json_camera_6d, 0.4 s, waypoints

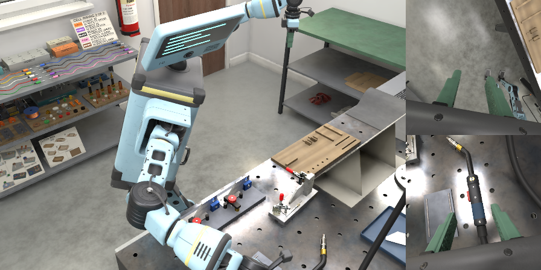R 207 403 1074, 48 38 79, 67 43 -61, 56. L 399 -427 1817, 2 81 59, -7 59 -80, 40. Base. Camera 1125, -2 -80 -59
{"right": {"position": [0.207, 0.403, 1.074], "rotation": [0.572, -0.819, 0.048, 0.668, 0.432, -0.606], "gripper": 0.056}, "left": {"position": [0.399, -0.427, 1.817], "rotation": [0.997, 0.026, -0.071, -0.072, 0.591, -0.804], "gripper": 0.040}, "base": [0.000, 0.000, 0.000]}

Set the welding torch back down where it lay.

{"done": true}
